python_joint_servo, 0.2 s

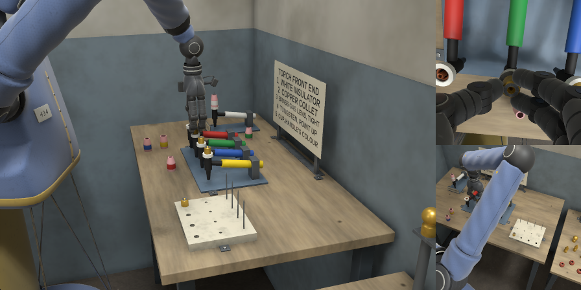R joints 133 5 -117 115 -51 30 -90, 582 132 138, 0 0 -100, 34 -94 0, 7, tips 0 -16 176, 15 14 177, -15 14 177. Torso joints 538. Base. Camera 731 -1221 611, -5 93 -37, 100 4 -2
arm.servo_j([2.327, 0.092, -2.044, 2.011, -0.895, 0.522, -1.571])
arm.gripper.move(0.007)
arm.move_thumb(0.000, -0.016, 0.176)
arm.move_index(0.015, 0.014, 0.177)
arm.move_middle(-0.015, 0.014, 0.177)
torso.move(0.538)
base.move(0.000, 0.000, 0.000)

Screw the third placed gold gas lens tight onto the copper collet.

arm.servo_j([2.287, 0.105, -1.996, 2.001, -0.970, 0.512, -1.139])
arm.gripper.move(0.000)
arm.move_thumb(0.000, -0.002, 0.170)
arm.move_index(0.015, 0.005, 0.174)
arm.move_middle(-0.015, 0.005, 0.174)
